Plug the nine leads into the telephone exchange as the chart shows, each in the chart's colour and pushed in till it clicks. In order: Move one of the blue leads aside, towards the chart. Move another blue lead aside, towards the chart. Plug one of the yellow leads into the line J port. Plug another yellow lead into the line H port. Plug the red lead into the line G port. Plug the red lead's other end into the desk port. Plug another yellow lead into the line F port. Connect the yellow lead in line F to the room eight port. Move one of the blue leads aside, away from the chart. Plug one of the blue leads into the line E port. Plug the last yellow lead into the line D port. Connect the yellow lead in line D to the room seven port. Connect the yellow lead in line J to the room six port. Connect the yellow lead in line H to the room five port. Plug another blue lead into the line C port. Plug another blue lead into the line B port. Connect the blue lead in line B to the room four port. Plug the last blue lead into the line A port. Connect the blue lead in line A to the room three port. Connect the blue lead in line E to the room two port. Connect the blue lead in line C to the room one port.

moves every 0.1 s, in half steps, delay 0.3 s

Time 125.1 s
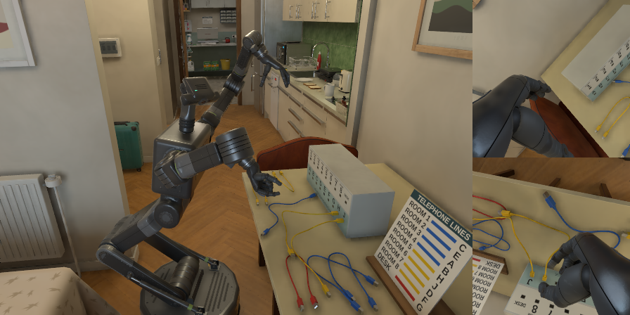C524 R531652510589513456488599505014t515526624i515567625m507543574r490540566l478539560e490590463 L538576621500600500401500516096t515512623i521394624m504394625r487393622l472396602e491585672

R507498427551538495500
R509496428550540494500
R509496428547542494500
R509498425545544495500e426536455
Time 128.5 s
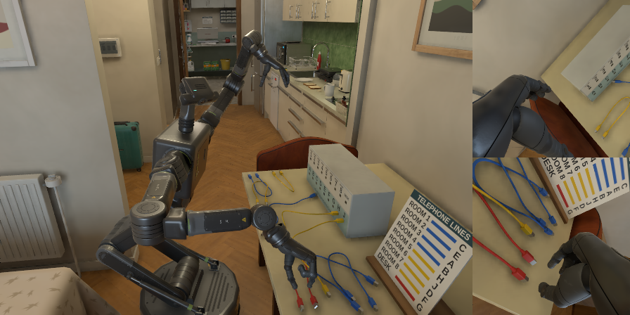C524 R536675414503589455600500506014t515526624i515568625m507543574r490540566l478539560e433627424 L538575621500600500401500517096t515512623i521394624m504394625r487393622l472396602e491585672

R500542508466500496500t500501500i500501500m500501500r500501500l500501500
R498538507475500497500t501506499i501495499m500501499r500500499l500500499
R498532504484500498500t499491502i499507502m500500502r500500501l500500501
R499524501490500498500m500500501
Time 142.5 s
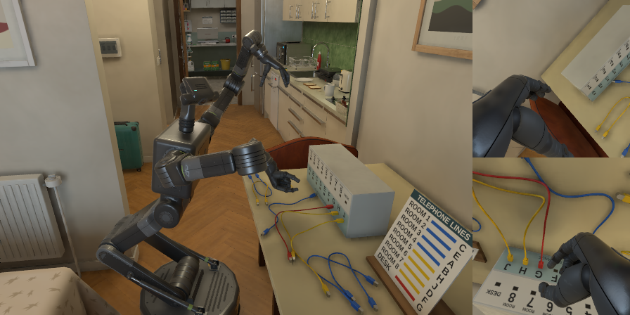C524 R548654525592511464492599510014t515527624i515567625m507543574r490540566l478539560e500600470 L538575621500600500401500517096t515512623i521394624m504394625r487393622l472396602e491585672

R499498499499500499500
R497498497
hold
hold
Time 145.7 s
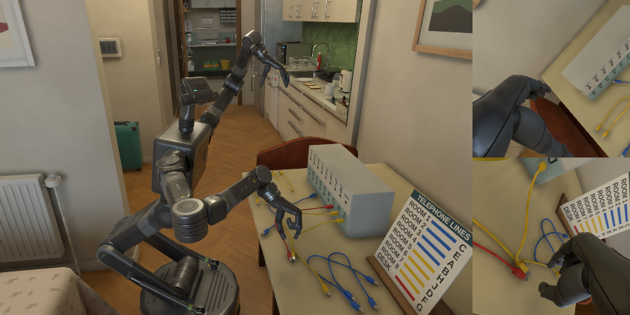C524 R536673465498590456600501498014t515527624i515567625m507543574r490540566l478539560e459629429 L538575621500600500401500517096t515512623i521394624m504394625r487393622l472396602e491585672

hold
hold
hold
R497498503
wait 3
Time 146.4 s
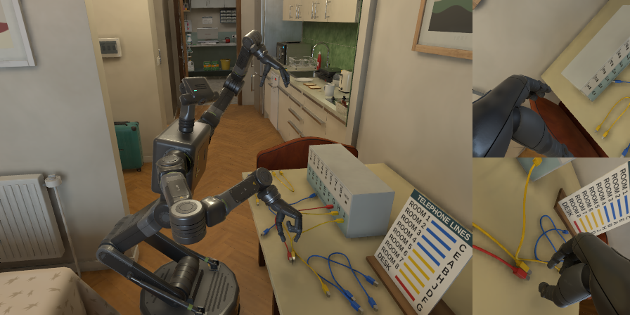C524 R536674464497591458600500494014t515527624i515567625m507543574r490540566l478539560e458629428 L538575621500600500401500516096t515512623i521394624m504394625r487393622l472396602e491585672

R507510502497498491500
R516522502493496484500
R523532503491494479500
R525534503489494474500
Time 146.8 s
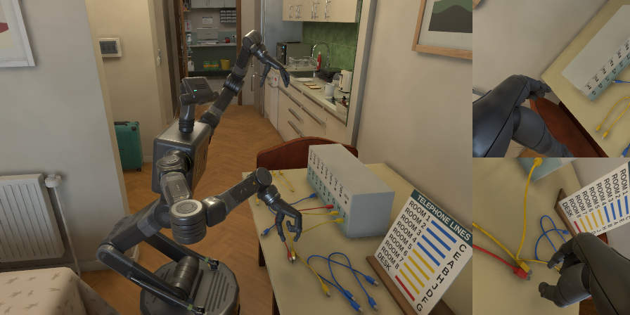C524 R536675465500590457600498495014t515527624i515567625m507543574r490540566l478539560e458630428 L538575621500600500401500517096t515512623i521394624m504394625r487393622l472396602e491585672

R520538503491494479500
R513534505495496486500
R506524503
R500514500
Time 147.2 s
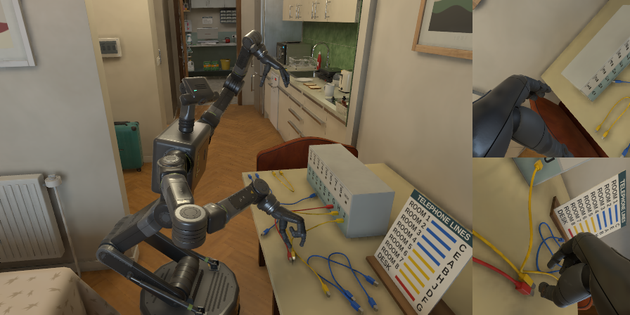C524 R542681465514586452599483499014t515527624i515567625m507543574r490540566l478539560e458634429 L538575621500600500401500517096t515512623i521394624m504394625r487393622l472396602e491585672

R493508498499500499500
R486504500
R480504500
R475502499
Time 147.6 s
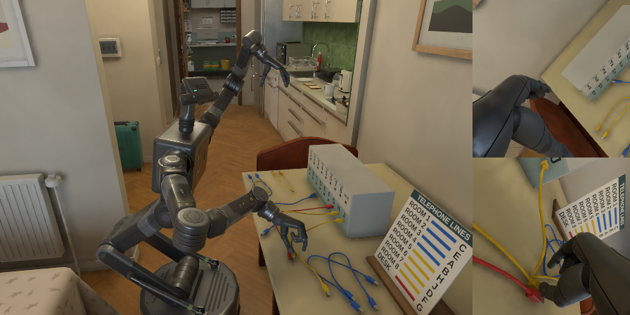C524 R543686465519585450598479501013t514527624i515567625m507543574r490540566l478539560e459637429 L538575621500600500401500517096t515512623i521394624m504394625r487393622l472396602e491585672

R475502499t501498501
R475500499t501497501e489490497
R480500500e490490496
R486496500e490500498
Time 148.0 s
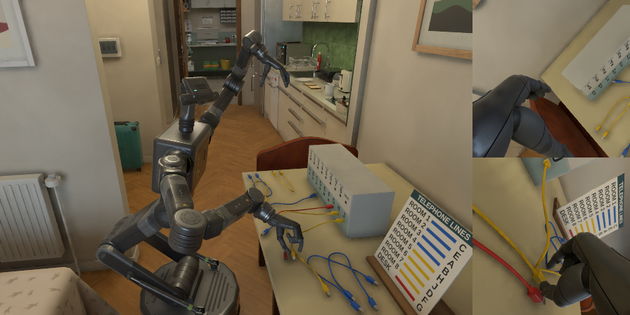C524 R538687465519584450598479501012t514529624i515567625m507543574r490540566l478539560e456637428 L538575621500600500401500517096t515512623i521394624m504394625r487393622l472396602e491585672

R492480500501500501500t502496501e492494497
R492460500503500506500
R479446498507500519500t500500499
R469442496511500529500t499501499
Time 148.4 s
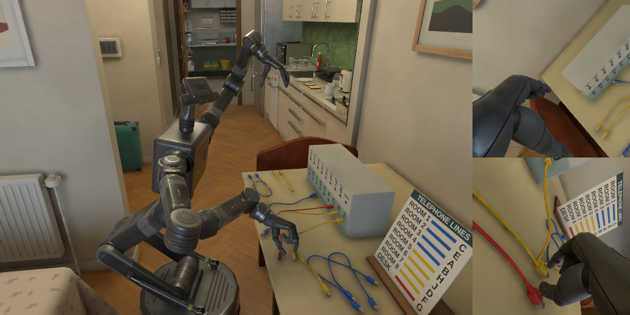C524 R535687465518585450598479500013t515527625i515567625m507543574r490540566l478539560e454636428 L538575621500600500401500517096t515512623i521394624m504394625r487393622l472396602e491585672

R470454498512498527500
R477468499508498520500t499501500
R489484500504500510500
hold
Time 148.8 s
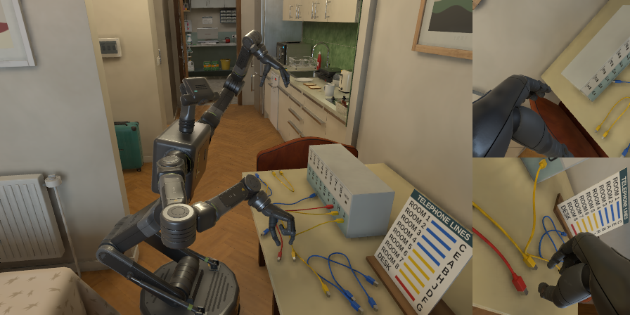C524 R531676465506589455600493500014t515526624i515567625m507543574r490540566l478539560e451631427 L538575621500600500401500517096t515512623i521394624m504394625r487393622l472396602e491585672

R499498501
hold
R499500501t500502500i499498500
R500510503490508501500t500503500i500497500
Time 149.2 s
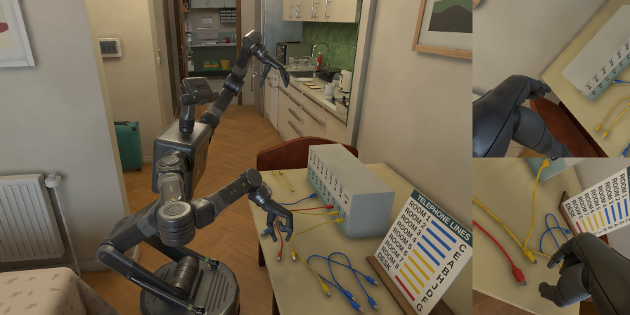C524 R528674465500591458600500500013t515527624i515567625m507543574r490540566l478539560e450629426 L538575621500600500401500517096t515512623i521394624m504394625r487393622l472396602e491585672

R498522504479516504500t501511497i501489497m500500498r500500498l501500498
R501530507472520505500t500501500i500499500m500500501r500500499l501500500
R501536507469524505500t501508498i501492498m500500499r500500498l500500499
R500540508466526505500t499496502i499504502m499500502r500500501l500500501
R500542508466524505500t500503499i500497499m499500500r500501500e584520544
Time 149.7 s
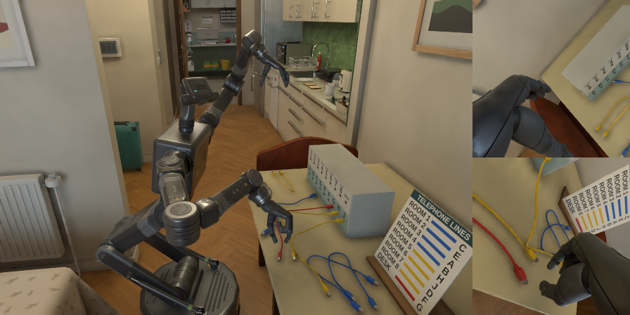C524 R528677465495586449600501493004t515533623i516560624m507543573r490540565l479539559e460631429 L538575621500600500401500516096t515512623i521394624m504394625r487393622l472396602e491585672

R500540506473518504500t499495501i499505501m500500501r500500501
R500536503480512502500
R499528501489508503500
R499518501496504501500t500501501i500499501
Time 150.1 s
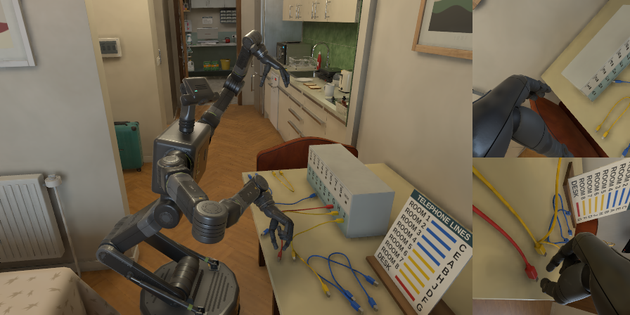C524 R528685466482571432597501475003t515534623i516560624m506543574r490541565l479539559e477636438 L538575621500600500401500517096t515512623i521394624m504394625r487393622l472396602e491585672

R499508499497502500500t500504500i500497500
Rt500505500i500495500
Rt500505500i500495500
Rt500504500i500495500
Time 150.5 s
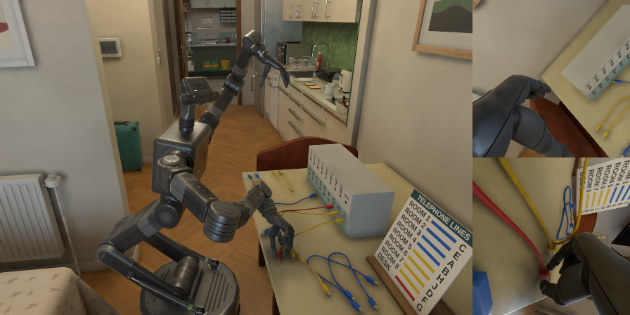C524 R528691466477566428595500470007t515531624i515563626m507543574r490540566l479539559e480639440 L538575621500600500401500516096t515512623i521394624m504394625r487393622l472396602e491585672

Rt501504499i501495499
Rt502515495i503484494m500500498r500500498l500500498
Rt503525490i505475489m500500497r500500497
Rt503528488i505473487m500500497l501500497
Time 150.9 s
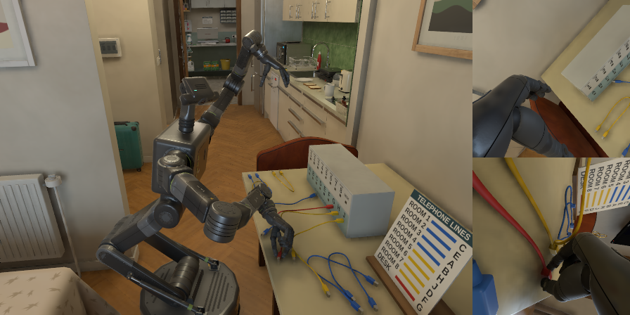C524 R528691466477565428595500470002t515535625i516559626m507543574r490540566l479539559e480639441 L538575621500600500401500516096t515512623i521394624m504394625r487393622l472396602e491585672

Rm500500497r500500497
Rm500500497r500500497l501501498
Rm500500497l501501498
Rm500500497r500500497l500500498
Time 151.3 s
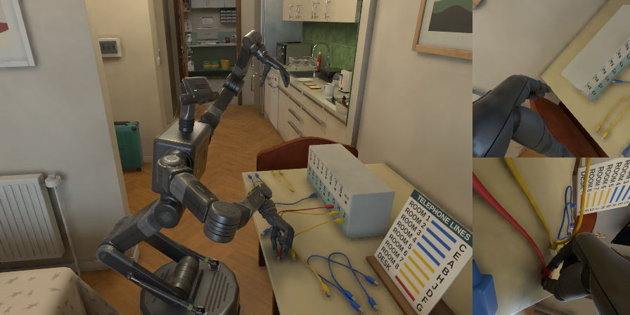C524 R528691466477565428595500470000t515537624i516557625m507543571r490540563l479539557e480639440 L538575621500600500401500517096t515512623i521394624m504394625r487393622l472396602e491585672

R499494501t504528488i505472487m500500497l500500498
R501470504t504529487i505471486m500500497r500501497l500500498e508472503
R506444506501498501500m500500497l500501498e510440502
R507420507504486510500i505471485r500501498l500501498e500412500
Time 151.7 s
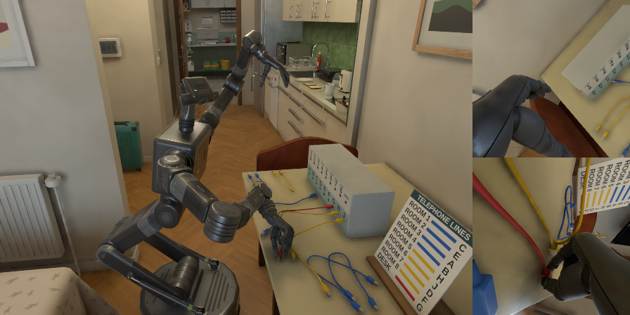C524 R528691466477565428595500470000t515537624i516557625m507544567r490540560l479540554e480639440 L538575621500600500401500517096t515512623i521394624m504394625r487393622l472396602e491585672

R507410510507472521500m500501498r500501498e485398495
R504414510505462528500l500501499e472414491
R503428509504458533500
R505438511502456534500m500501499r499502499
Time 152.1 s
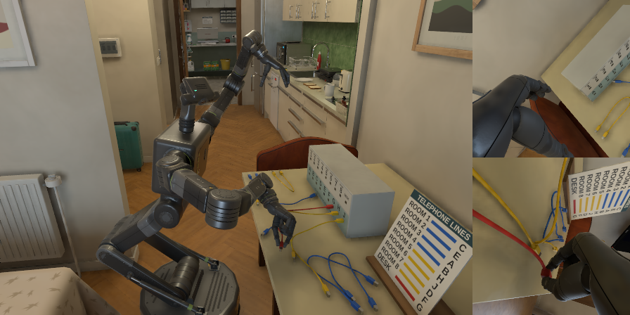C524 R530678467479565427597505477000t514537624i517557626m507544564r490541557l478541552e481628440 L538575621500600500401500517096t515512623i521394624m504394625r487393622l472396602e491585672

R508446514501456535500
R511452520496456534500
R512460527494456534500
R513468534491456534500
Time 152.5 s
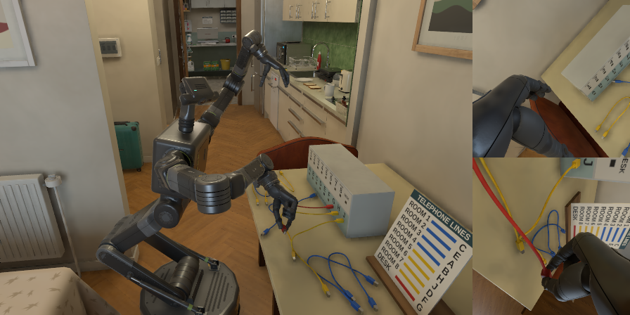C524 R531663470487563423595530508000t514537624i517557626m507545563r490543556l478542551e475614438 L538575621500600500401500517096t515512623i521394624m504394625r487393622l472396602e491585672

R512476538489456532500
R515484541485456531500
R515490541484458529500e536478538
R513496543480456528500e536480538
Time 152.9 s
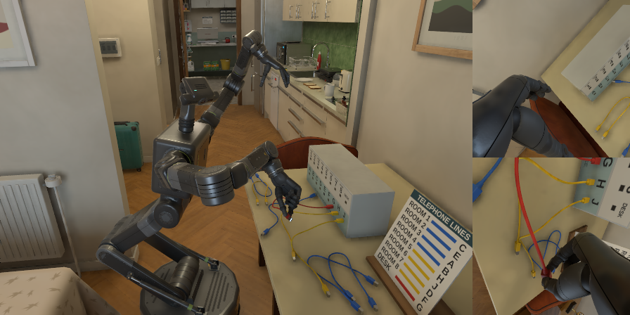C524 R535656476498556417577553534000t514537624i517557626m507545563r490543556l478542551e477608441 L538575621500600500401500516096t515512623i521394624m504394625r487393622l472396602e491585672

R513500543478456526500e535484536
R513500543477456525500
R513502540475456524500
R520502536473456521500
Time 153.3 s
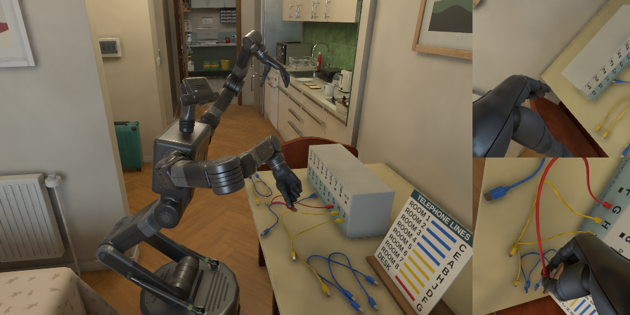C524 R539654485514546412550573547000t514537624i517557626m507545563r490543556l478542551e484604448 L538575621500600500401500516096t515512623i521394624m504394625r487393622l472396602e491585672

R528502532471456519500
R533504521470456515500
R541504511469456513500
R547504502469456511500
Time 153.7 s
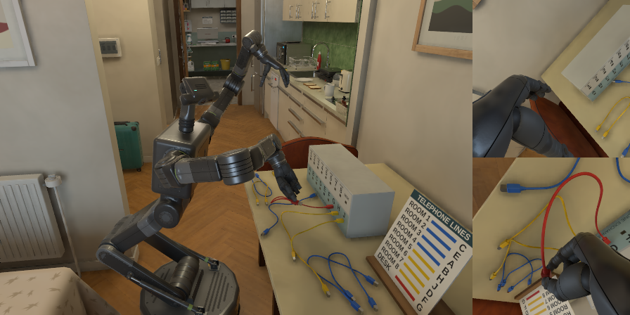C524 R544654493536533413521588542000t514537624i517557626m507545563r490543556l478542551e491602456 L538575621500600500401500516096t515512623i521394624m504394625r487393622l472396602e491585672

R551506498469456508500
R557510496466456505500
R564514497467458504500
R576518502476466501500
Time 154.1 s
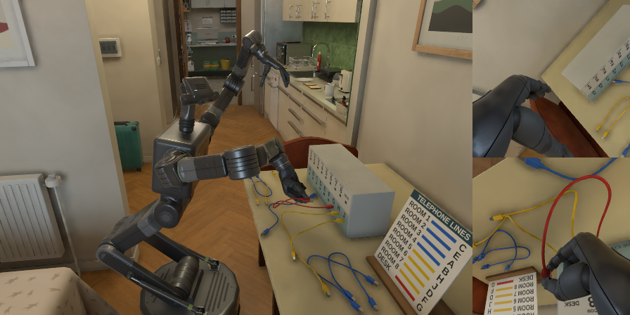C524 R555655496561518423501597524000t514537624i517557626m507545563r490543556l478542551e496602462 L538575621500600500401500516096t515512623i521394624m504394625r487393622l472396602e491585672

R586520506483478500500
R572518506492488500500
R548512504
R523504501
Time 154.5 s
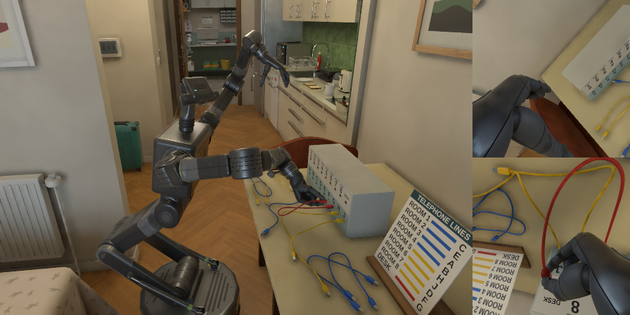C524 R574659497580504441495600501000t514537624i517557626m507545563r490543556l478542551e501605468 L538575621500600500401500516096t515512623i521394624m504394625r487393622l472396602e491585672

R504498499
hold
hold
hold
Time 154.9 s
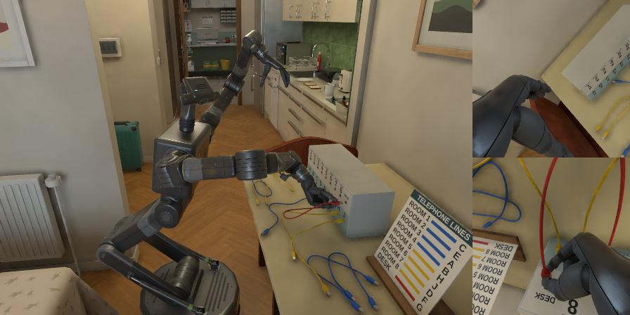C524 R581660498582504442495600500000t514537624i517557626m507545563r490543556l478542551e503608470 L538575621500600500401500516096t515512623i521394624m504394625r487393622l472396602e491585672

hold
hold
R497498497
hold
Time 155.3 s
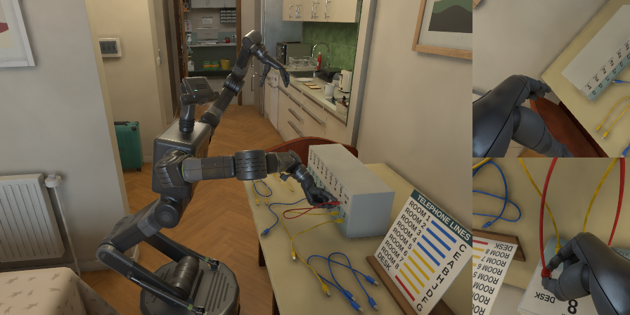C524 R581660498582504442495600500000t514537624i517557626m507545563r490543556l478542551e503608470 L538575621500600500401500517096t515512623i521394624m504394625r487393622l472396602e491585672

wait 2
R503494497518500496500
R507492499534500495500
R509494497527500496500
R510498499
R511498500
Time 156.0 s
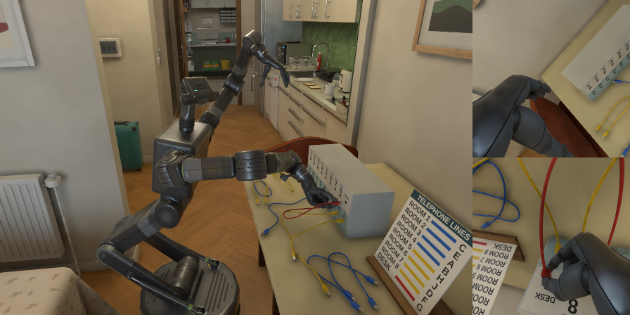C524 R581660498582506443496600505000t514537624i517557626m507545563r490543556l478542551e502608469 L538575621500600500401500516096t515512623i521394624m504394625r487393622l472396602e491585672

R510498502
R506498500
R504496499
R501496499
